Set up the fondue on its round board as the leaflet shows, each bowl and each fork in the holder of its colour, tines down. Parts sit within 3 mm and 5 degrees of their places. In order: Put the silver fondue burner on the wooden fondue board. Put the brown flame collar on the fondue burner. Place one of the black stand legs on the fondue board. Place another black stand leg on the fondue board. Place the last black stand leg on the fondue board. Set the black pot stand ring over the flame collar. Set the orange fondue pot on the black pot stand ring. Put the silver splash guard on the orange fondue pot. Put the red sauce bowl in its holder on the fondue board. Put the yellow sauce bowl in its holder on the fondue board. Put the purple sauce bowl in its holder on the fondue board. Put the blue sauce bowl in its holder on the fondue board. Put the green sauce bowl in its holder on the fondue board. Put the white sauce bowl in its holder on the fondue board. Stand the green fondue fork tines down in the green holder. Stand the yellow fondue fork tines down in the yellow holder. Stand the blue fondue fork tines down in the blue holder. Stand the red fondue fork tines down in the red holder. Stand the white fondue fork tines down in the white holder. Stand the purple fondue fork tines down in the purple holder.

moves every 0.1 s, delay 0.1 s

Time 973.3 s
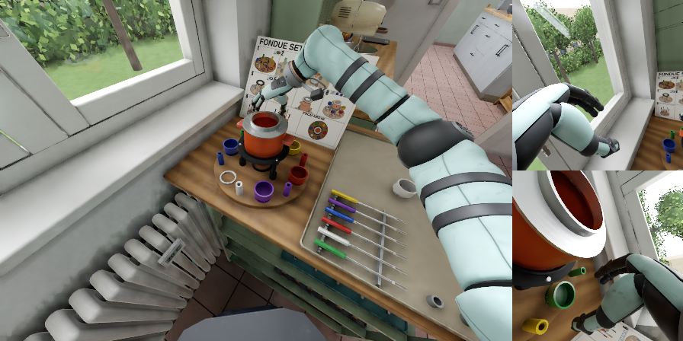C550 R514567369503597526400501508063t512501604i518577606m503577606e583544305 L435483294538583540543523412045t512490604i520433605m506432605e379505238 E494536

R528490485500518501500
R528492485499518501500
R528494485499518500500
R528496485500518499500
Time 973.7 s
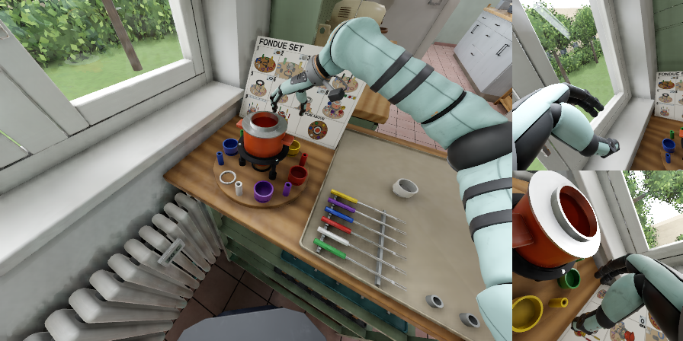C550 R526563363509597524406500535063t512501604i518578606m503577606e597540297 L435483294538583540543523412045t512490604i520433605m506432605e379505239 E494536

R527498485500518500500
R527498485499518500500
R528499485499518500500
R528501486500519500500
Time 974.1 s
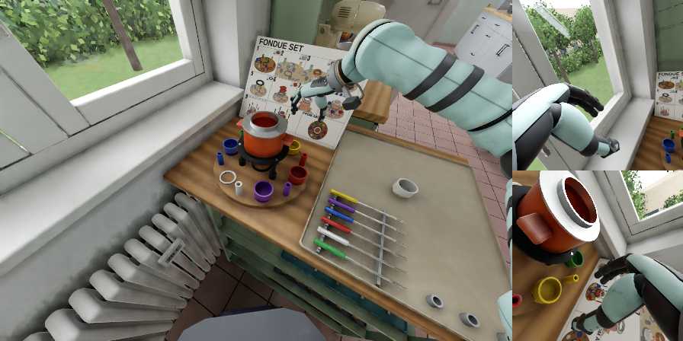C550 R539563357516596521420500560063t512501604i518578606m503577606e608536289 L435483294538583540543523412045t512490604i520433605m506432605e379505239 E494536

R527502486500519500500
R527502485499518500500
R527502485499518500500
R528503486500518500500
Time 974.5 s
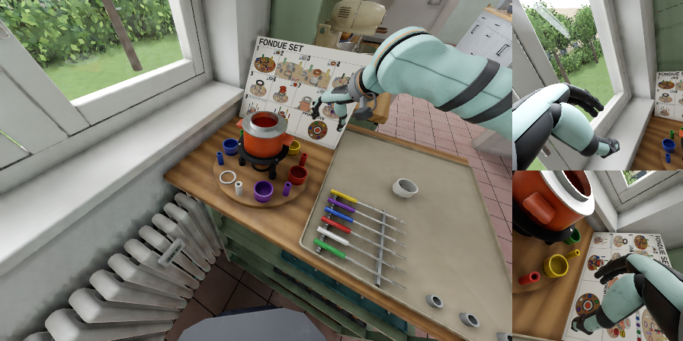C550 R551564351521597516441500581063t512501604i518578606m503577606e615533280 L435483294538584540543523412045t512490604i520433605m506432605e379505239 E494536

R528504486500518499500
R528504485499519499500
R527505485499519500500
R527506486500518500500
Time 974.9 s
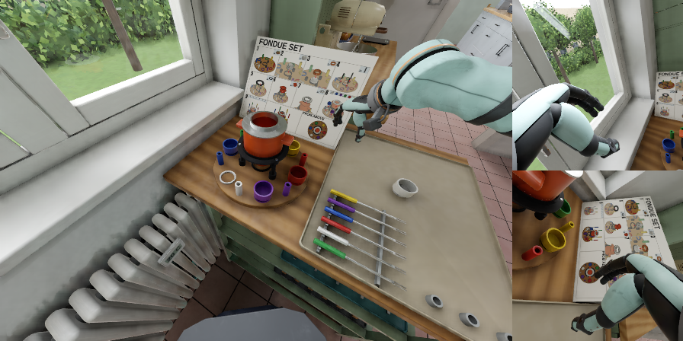C550 R564567344524597509466500594063t512501604i518578606m503577606e620530272 L435483294538584540543523412045t512490604i520433605m506432605e379505239 E494536

R528506486500518500500
R528506486499518499500
R527507486499518499500
R527508485500519500500
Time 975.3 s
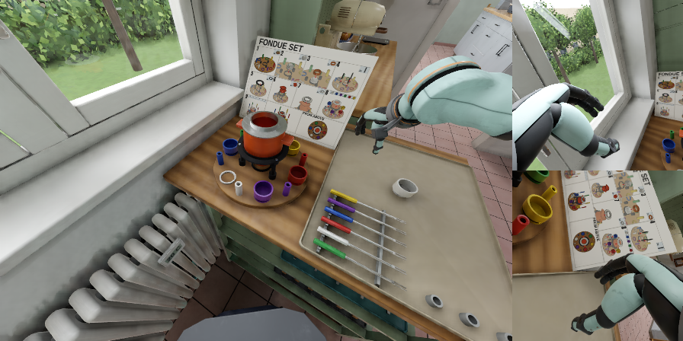C550 R576570338526597502494500600063t512501604i518578606m503577606e624528264 L435483294538584540543523412045t512490604i520433605m506432605e379505239 E494536

R528509485500519500500
R528509486500518499500
R528510486500518499500
R527511486500518500500
